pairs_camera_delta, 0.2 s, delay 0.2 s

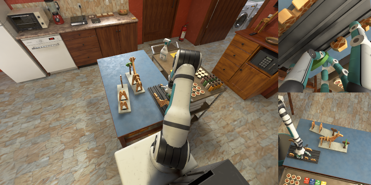R 292 23 1099, 11 51 85, 93 -36 10, 8, tips 0 -11 146, 98 -32 141, 6 11 146, -7 11 145, -98 -32 141. Base. Camera 930, 0 -63 -78

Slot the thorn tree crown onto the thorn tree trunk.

position x=+0 y=-2 z=-2 rotation rx=-0.1 ry=+0.0 rz=+0.0 grip=+9 thumb thumb_x=+0 thumb_y=+30 thumb_z=-25 index index_x=-8 index_y=+3 index_z=+4 middle middle_x=-13 middle_y=-25 middle_z=-20 ring ring_x=+13 ring_y=-23 ring_z=-18 little little_x=+7 little_y=+2 little_z=+4 | base forward=+0 left=+0 turn_left=+0.0
